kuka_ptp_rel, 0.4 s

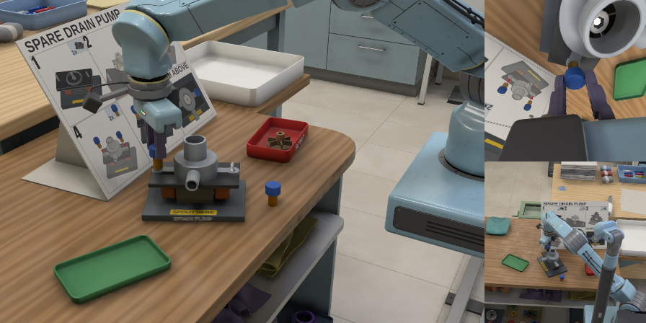R joints -62 54 -39 70 11 79 121, 528 424 108, 1 -1 -100, -85 53 -1, 25. Torso joints 506. Camera -48 1151 547, 43 -78 -46, -87 -49 1

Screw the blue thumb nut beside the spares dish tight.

PTP_REL {A1 -0.06, A2 -0.02, A3 -0.09, A4 0.11, A5 0.12, A6 -0.14, A7 0.29}
GRIP(37.1)
